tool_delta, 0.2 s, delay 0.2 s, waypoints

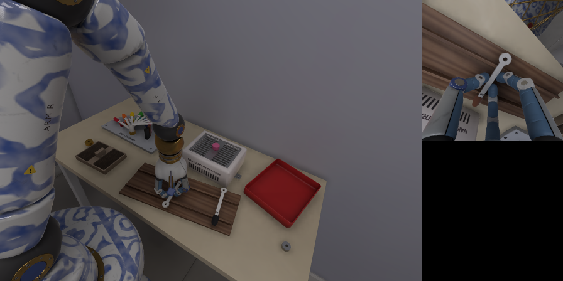R -71 546 402, 1 100 0, -93 1 36, 15, tips 0 -15 147, 13 8 147, -14 8 147. Base. Camera 1323, 6 64 77, 100 -9 0

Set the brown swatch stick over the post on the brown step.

R500500496500500499485t500504498i497497498m503497498 B500500500
